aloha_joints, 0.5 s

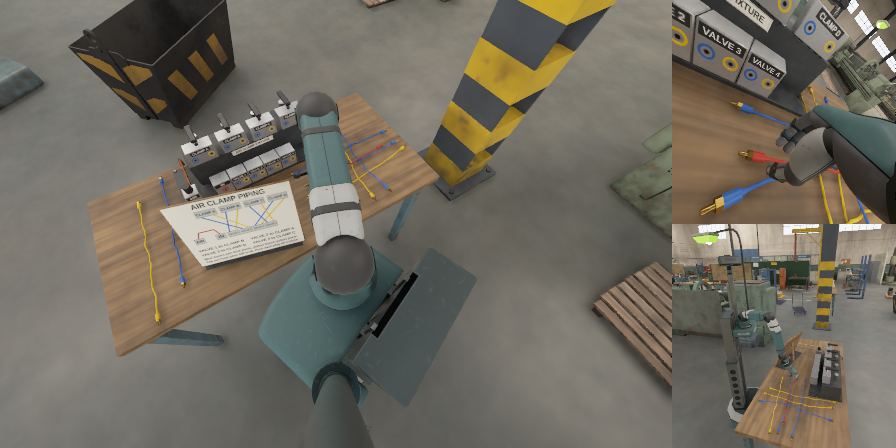R joints 42 75 89 -21 5, 509 -374 876, 4 4 -100, 70 -72 0, 28, tips 15 25 124, 21 68 125, 4 68 125. Torso joints 880. Base. Head -51 63. Camera -21 124 1811, 28 -35 -89, -78 -62 0
[0.725, 1.310, 1.556, -0.369, 0.090, 0.29, 0.015, 0.025, 0.124, 0.021, 0.068, 0.125, 0.004, 0.068, 0.125, 0.880, 0.000, 0.000, 0.000, -0.897, 1.100]

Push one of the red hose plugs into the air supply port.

[0.710, 1.409, 1.468, -0.381, 0.091, 0.29, 0.015, 0.025, 0.124, 0.021, 0.068, 0.125, 0.004, 0.068, 0.125, 0.880, 0.000, 0.000, 0.000, -0.896, 1.100]
